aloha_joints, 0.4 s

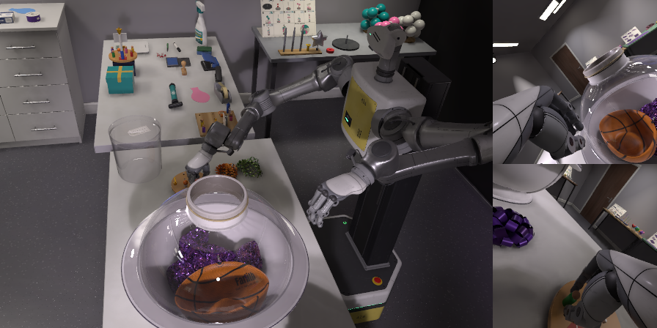R joints 51 30 -56 88 37 -57 36, 738 -42 28, 4 6 -100, 87 48 6, 10, tips 15 31 133, 17 66 135, 7 48 69, -11 46 61. L joints 52 132 -64 135 38 -34 89, 505 552 397, 39 15 -91, -85 -31 -42, 8, tips 17 -38 134, 25 -62 136, 7 -63 135, -12 -64 131. Torso joints 661. Base. Camera 908 1290 1204, -21 -76 -62, -97 23 5
[0.912, 2.302, -1.119, 2.348, 0.669, -0.586, 1.558, 0.08, 0.017, -0.038, 0.134, 0.025, -0.062, 0.136, 0.007, -0.063, 0.135, -0.012, -0.064, 0.131, 0.895, 0.515, -0.982, 1.527, 0.649, -0.998, 0.634, 0.10, 0.015, 0.031, 0.133, 0.017, 0.066, 0.135, 0.007, 0.048, 0.069, -0.011, 0.046, 0.061, 0.661, 0.000, 0.000, 0.000]

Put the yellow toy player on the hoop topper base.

[0.913, 2.302, -1.121, 2.348, 0.667, -0.586, 1.559, 0.08, 0.016, -0.038, 0.134, 0.025, -0.063, 0.136, 0.007, -0.063, 0.135, -0.012, -0.064, 0.131, 0.904, 0.524, -0.980, 1.541, 0.658, -1.010, 0.639, 0.16, 0.015, 0.028, 0.135, 0.016, 0.074, 0.136, 0.007, 0.047, 0.077, -0.011, 0.044, 0.070, 0.661, 0.000, 0.000, 0.000]
